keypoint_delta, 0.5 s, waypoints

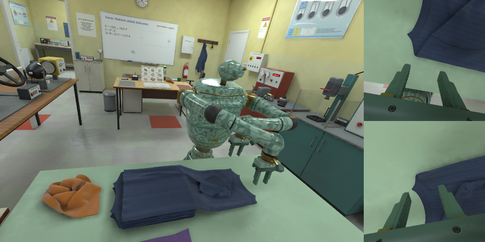R 449 537 587, 0 99 -11, -97 -3 -25, 49. L 386 539 800, -3 100 -1, -96 -3 -27, 49. Base. Camera 1459, 5 41 91, 99 -13 0

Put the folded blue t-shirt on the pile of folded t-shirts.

R512618506499501499490498497 L517617503490499498499502500 B500500500
